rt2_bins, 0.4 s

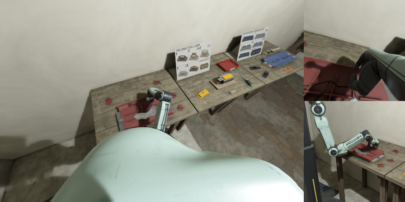R 572 -138 62, 11 32 -94, 99 -15 6, 6, tips 22 38 129, 24 75 130, 8 52 89, -14 49 80. Camera 97 -21 781, 52 -16 -84, -30 -96 0

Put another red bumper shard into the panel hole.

0 195 87 129 130 127 107 240 128 128 128 128 128 128 128 128 128 128 128 128
